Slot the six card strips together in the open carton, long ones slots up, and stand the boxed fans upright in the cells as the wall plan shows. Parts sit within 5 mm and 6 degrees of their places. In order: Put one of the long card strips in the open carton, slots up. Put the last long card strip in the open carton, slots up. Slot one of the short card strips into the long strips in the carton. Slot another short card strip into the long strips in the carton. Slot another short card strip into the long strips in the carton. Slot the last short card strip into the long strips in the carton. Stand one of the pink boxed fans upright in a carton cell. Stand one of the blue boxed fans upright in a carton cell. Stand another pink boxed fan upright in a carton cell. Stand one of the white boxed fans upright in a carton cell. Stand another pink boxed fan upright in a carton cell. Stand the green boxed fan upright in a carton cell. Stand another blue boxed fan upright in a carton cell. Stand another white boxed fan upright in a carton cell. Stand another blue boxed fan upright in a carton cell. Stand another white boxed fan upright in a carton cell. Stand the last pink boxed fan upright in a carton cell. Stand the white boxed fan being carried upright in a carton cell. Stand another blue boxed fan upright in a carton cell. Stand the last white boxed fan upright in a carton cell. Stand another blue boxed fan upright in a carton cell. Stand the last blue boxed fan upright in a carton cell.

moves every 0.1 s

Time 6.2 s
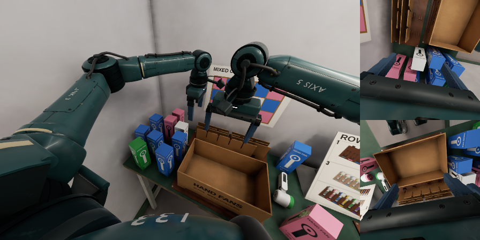C538 R535569317500600499411500545110e593530271 L517579362500600499455499411110e447527334 E527539

hold
hold
hold
hold
hold
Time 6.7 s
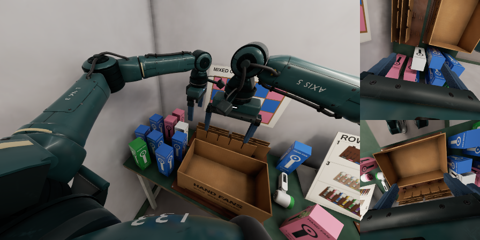C538 R535569317500600500411500545110e593530272 L517579362500600500455500411110e447527335 E527539

E488499
E462496
E434492
E420490
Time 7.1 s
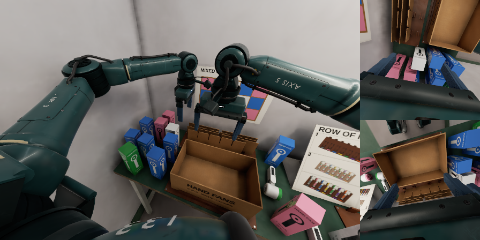C538 R523570321500600500406500533110e586530283 L499579363500600500467500406110e434528327 E519538

E429491
E455495
hold
hold
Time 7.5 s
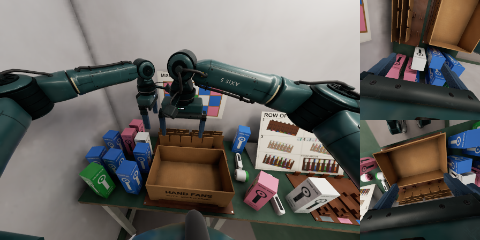C536 R500570324500600500400500509110e570531302 L467580359500600500490500400110e412528308 E505536

hold
hold
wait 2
R502502503500502500460
R506504506501505501460e508497498
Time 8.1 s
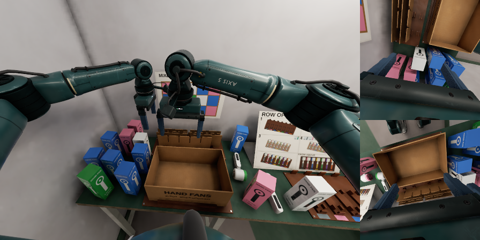C536 R499571324500600500400500510110e570531303 L465580358500600500491500400110e411528307 E505536

R511508510502508501460e514493496
R515511515502511502460e516497496
R519514519502515503460
R522516522503518503460
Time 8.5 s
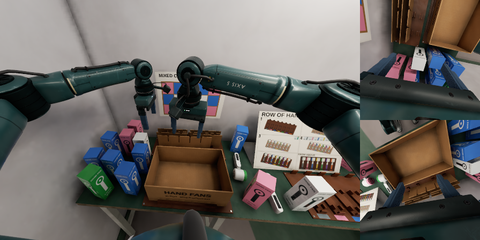C536 R506575330497600503404496527074e577531301 L465580358500600500491500400110e411528307 E505536

R522516523504518502460
R522516523503518502460
R523517523503518503460
R524517524504518503462
